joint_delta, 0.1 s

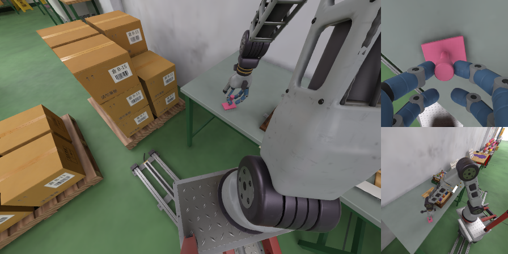R joints 18 22 126 0 32 79, 704 -130 69, 0 0 -100, -11 -99 0, 18, tips 19 -17 146, 18 17 146, -18 15 145, -18 -15 145. Torso joints 381. Base. Camera 292 175 519, 54 -12 -83, -21 -98 0

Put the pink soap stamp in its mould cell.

R500500500500500500484t500509497i500488496m500490497r500510497 B500500500
